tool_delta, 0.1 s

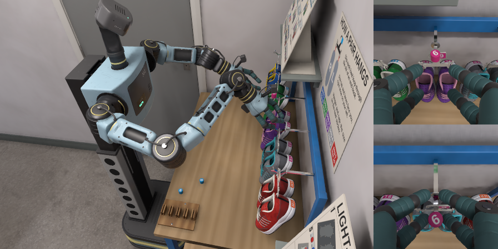R 240 657 696, 67 72 -17, -24 -1 -97, 9, tips 19 -14 130, 19 11 129, -19 16 130, -19 -16 131. L 202 650 896, 81 56 -20, -24 0 -97, 31, tips 18 24 131, 19 -24 131, -19 -24 131, -19 24 131. Base. Camera 1835, -8 67 73, 99 12 0

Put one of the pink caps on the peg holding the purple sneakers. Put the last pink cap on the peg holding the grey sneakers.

R496501505500500500499t500499500i500500500m500496499r500504498 L500500500500500500501t500500500i500500500m500500500r500500500 B500500500
